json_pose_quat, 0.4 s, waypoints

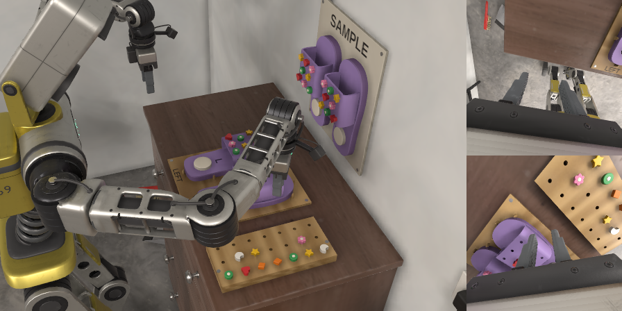R 523 -207 81, 0 0 -100, -57 -82 0, 26. L 333 252 140, 0 0 -100, -6 -100 0, 56. Base. Camera 100 -985 920, 28 71 -65, 93 -37 0
{"right": {"position": [0.523, -0.207, 0.081], "rotation": [0.002, 0.954, -0.300, 0.002], "gripper": 0.026}, "left": {"position": [0.333, 0.252, 0.140], "rotation": [0.002, 1.000, -0.029, -0.001], "gripper": 0.056}, "base": [0.000, 0.000, 0.000]}

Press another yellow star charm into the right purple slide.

{"right": {"position": [0.531, -0.360, 0.042], "rotation": [0.001, 0.983, -0.182, 0.001]}}
